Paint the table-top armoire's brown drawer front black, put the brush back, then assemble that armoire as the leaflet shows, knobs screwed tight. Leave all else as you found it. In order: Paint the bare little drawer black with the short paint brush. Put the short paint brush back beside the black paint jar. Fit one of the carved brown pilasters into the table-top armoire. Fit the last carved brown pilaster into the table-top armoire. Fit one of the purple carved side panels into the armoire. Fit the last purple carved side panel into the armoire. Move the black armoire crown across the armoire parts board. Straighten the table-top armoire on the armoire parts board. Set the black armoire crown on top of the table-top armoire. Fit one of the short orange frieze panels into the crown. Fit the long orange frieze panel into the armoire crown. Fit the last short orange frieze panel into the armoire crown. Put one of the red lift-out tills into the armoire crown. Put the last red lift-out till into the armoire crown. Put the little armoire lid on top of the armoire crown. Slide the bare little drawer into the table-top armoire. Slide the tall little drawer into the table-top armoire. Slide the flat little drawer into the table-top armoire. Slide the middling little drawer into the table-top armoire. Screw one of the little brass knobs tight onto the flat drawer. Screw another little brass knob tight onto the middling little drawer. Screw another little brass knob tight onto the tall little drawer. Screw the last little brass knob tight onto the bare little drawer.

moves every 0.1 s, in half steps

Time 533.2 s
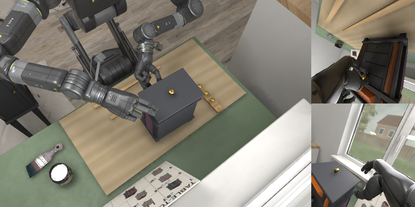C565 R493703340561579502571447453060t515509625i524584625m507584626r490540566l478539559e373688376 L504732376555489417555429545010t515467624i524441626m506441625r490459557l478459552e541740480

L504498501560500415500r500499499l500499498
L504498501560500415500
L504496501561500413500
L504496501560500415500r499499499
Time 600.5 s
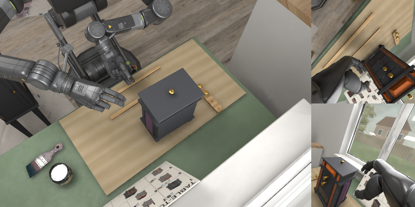C565 R469702348561579502571447454060t515509625i524584625m507584626r490540566l478539559e351688382 L477738389554493416486401499029t515475624i524432626m506431625r490459566l479461559e507731469

hold
hold
hold
hold
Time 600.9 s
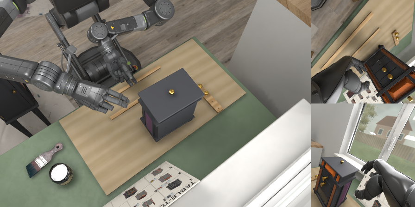C565 R470703347561579502571447453060t515509625i524584625m507584626r490540566l478539559e351688382 L477738388554493416486401499029t515475624i524432626m506431625r490459566l479461559e507731468

hold
hold
L535504514498498506500
L565508527495494514500
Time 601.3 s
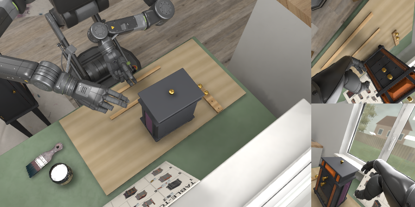C565 R471703347561579502571447453060t515509625i524584625m507584626r490540566l478539559e351688382 L480739389555494416488401500029t515475624i524432626m506431625r490459566l479461559e509731470

R499496504 L589514535488486529500t500499500
L596514535484478541500
L591514532482474549500
L581514526481472551500
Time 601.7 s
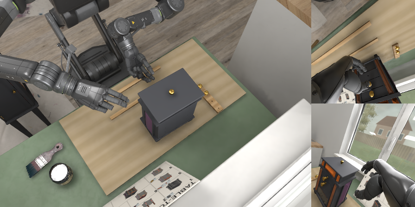C565 R471703347561579502571447454060t515509625i524584625m507584626r490540566l478539559e351688382 L499742396566503425514401509028t515475624i524432626m506431625r490459566l479461559e519736484

L574514521483470552500
L568512519483468552500
L566510515484468551500
L565510514484468551500
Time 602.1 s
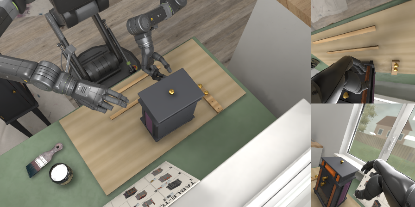C565 R470703347561579502571447453060t515509625i524584625m507584626r490540566l478539559e351688382 L514746400577522440546415527028t515475624i524432626m506431625r490459566l479461559e522740494

L563510510485468549500
L560512508485466549500
L559510505486464548500
L560508503488464549500
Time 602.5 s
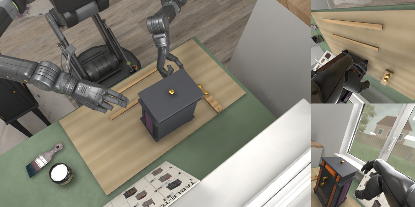C565 R470703347561579502571447454060t515509625i524584625m507584626r490540566l478539559e351688382 L528750401578546456563439549028t515475624i524432626m506431625r490459566l479461559e523743498

L558508499490464550500
L555508497491462548500
L553506493492462547500e489500479
L553504490494462548500
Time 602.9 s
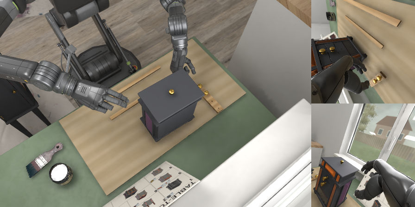C565 R470703347561579502571447454060t515509625i524584625m507584626r490540566l478539559e351688382 L539753401566570473564466569028t515475624i524432626m506431625r490459566l479461559e521743496

L550504488496462548500
L549504485496462548500
L546502482498460546500
L542502481500460546500
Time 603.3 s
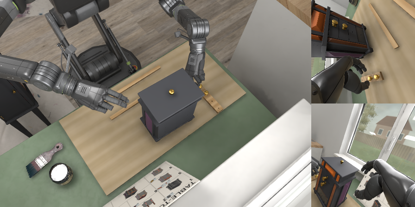C565 R470703347561579502571447453060t515509625i524584625m507584626r490540566l478539559e351688382 L548755398543589487550488586028t515475624i524432626m506431625r490459566l479461559e520739489

L541502479500460546500
L540502477500462546500
L533506480503464542500
L528508483503468535500
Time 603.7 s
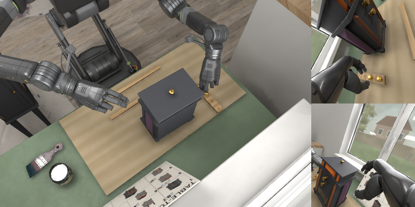C565 R470703347561579502571447453060t515509625i524584625m507584626r490540566l478539559e351688382 L555757393513599498526499597028t515475624i524432626m506431625r490459566l479461559e521730480

L520514487501478526500
L513516492501486516500
L506510499
L502502501499498502500
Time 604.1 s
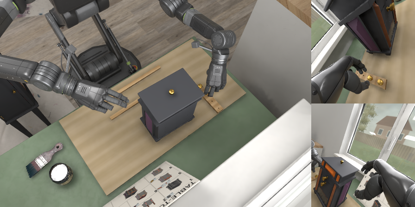C565 R470703347561579502571447454060t515509625i524584625m507584626r490540566l478539559e351688382 L558760391500600500514500599028t515475624i524432626m506431625r490459566l479461559e521725476

hold
hold
hold
L499520502501500498500
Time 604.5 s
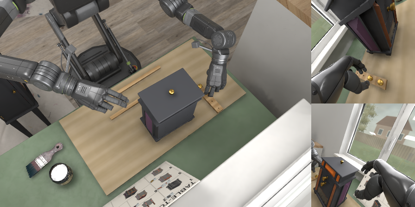C565 R470703347561579502571447454060t515509625i524584625m507584626r490540566l478539559e351688382 L558760391500600500514501599028t515475624i524432626m506431625r490459566l479461559e521725476

L497540500
L496546502
L499536504
L500520503
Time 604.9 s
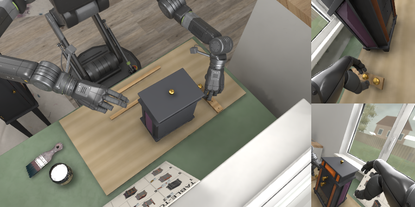C565 R470703347561579502571447453060t515509625i524584625m507584626r490540566l478539559e351688382 L558769391500600500514500599028t515475624i524432626m506431625r490459566l479461559e519727476

hold
hold
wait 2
Lt500496500i500506500m500505500
hold
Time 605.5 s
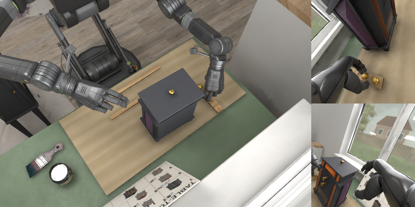C565 R470703347561579502571447454060t515509625i524584625m507584626r490540566l478539559e351688382 L558770390500600500514500599027t515474624i524432626m506432625r490459566l479461559e519727476

Lt500496500i500506500m500505500
Lt499496500i500506500m500505500
Li500506500m500505500
Lt500496500i500507500m500505500
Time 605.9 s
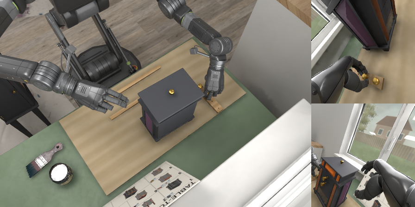C565 R470703347561579502571447454060t515509625i524584625m507584626r490540566l478539559e351688382 L558770390500600500514500599015t515469624i524440626m506439626r490459566l479461559e519727476

Lt500501500i500502499m500505500
Lt500499500i499503499m500501500
Lt501493498i499505498m500502498r500500499
Lt501486496i499507498m500504497r500500497l500500497
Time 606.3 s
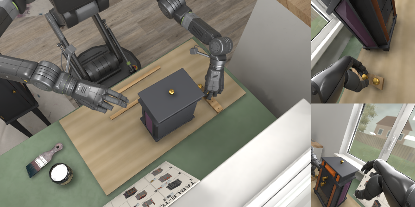C565 R470703347561579502571447453060t515509625i524584625m507584626r490540566l478539559e351688382 L558770390500600500514500599013t515470625i524442626m506441626r490459566l479461559e519727476

Lt501488497i499506498m500504498
Lr500500497
Li498506498r500500497l501499498
Lm500505498l501499498
